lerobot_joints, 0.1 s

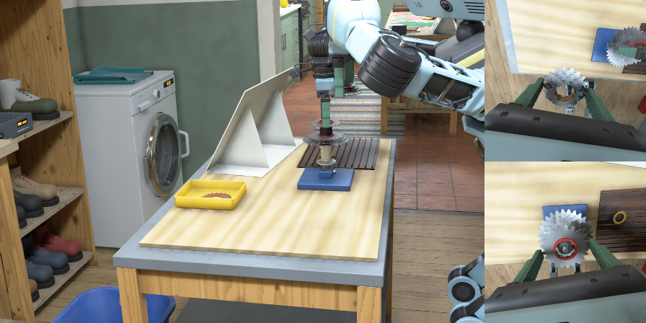R joints 129 14 -86 88 -81 97 -116, 502 -15 201, -1 0 -100, 19 -98 -1, 88. L joints 144 44 -80 109 117 -108 63, 424 196 331, 0 -1 -100, -14 -99 1, 80. Torso joints 366. Base. Camera 250 1713 640, 27 -91 -30, -96 -26 -5
{"right_j1.pos": 128.8, "right_j2.pos": 13.9, "right_j3.pos": -85.8, "right_j4.pos": 88.2, "right_j5.pos": -80.8, "right_j6.pos": 96.5, "right_j7.pos": -115.6, "right_grip.pos": 80, "left_j1.pos": 144.2, "left_j2.pos": 43.7, "left_j3.pos": -80.0, "left_j4.pos": 109.1, "left_j5.pos": 116.9, "left_j6.pos": -108.2, "left_j7.pos": 63.5, "left_grip.pos": 73, "t1.pos": 366.2, "forward.pos": 0.0, "left.pos": 0.0, "turn_left.pos": 0.0}

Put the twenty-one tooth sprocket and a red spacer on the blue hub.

{"right_j1.pos": 128.7, "right_j2.pos": 14.1, "right_j3.pos": -85.9, "right_j4.pos": 88.6, "right_j5.pos": -81.0, "right_j6.pos": 96.4, "right_j7.pos": -115.4, "right_grip.pos": 71, "left_j1.pos": 144.3, "left_j2.pos": 43.7, "left_j3.pos": -80.0, "left_j4.pos": 109.1, "left_j5.pos": 117.0, "left_j6.pos": -108.3, "left_j7.pos": 63.5, "left_grip.pos": 64, "t1.pos": 366.3, "forward.pos": 0.0, "left.pos": 0.1, "turn_left.pos": 0.0}
